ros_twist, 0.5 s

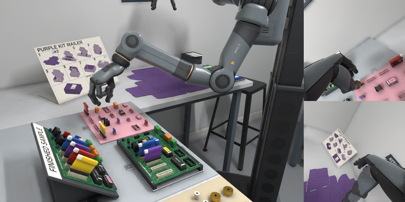R 508 -196 1239, 0 0 -100, 100 0 0, 96, tips 17 -13 122, 29 106 123, 6 107 125, -18 107 121. L 556 478 980, 5 2 -100, -64 -76 -5, 21, tips 17 -28 124, 25 -66 125, 6 -66 125, -13 -40 66. Base. Camera 159 1225 1342, 26 -88 -41, -96 -28 0

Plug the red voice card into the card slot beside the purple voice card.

right_twist: {linear: {x: 0.000, y: 0.000, z: 0.000}, angular: {x: 0.00, y: 0.00, z: 0.00}}
right_gripper: {position: 0.096}
right_thumb: {thumb_x: 0.000, thumb_y: 0.000, thumb_z: 0.000}
right_index: {index_x: 0.000, index_y: 0.000, index_z: 0.000}
right_middle: {middle_x: 0.000, middle_y: 0.000, middle_z: 0.000}
right_ring: {ring_x: 0.000, ring_y: 0.000, ring_z: 0.000}
left_twist: {linear: {x: 0.196, y: -0.140, z: -0.007}, angular: {x: 0.05, y: -0.03, z: -0.11}}
left_gripper: {position: 0.015}
left_thumb: {thumb_x: 0.000, thumb_y: 0.001, thumb_z: 0.001}
left_index: {index_x: -0.001, index_y: 0.006, index_z: 0.001}
left_middle: {middle_x: 0.000, middle_y: 0.008, middle_z: 0.001}
left_ring: {ring_x: 0.000, ring_y: 0.000, ring_z: 0.003}
cmd_vel: {linear: {x: 0.000, y: 0.000}, angular: {z: 0.000}}
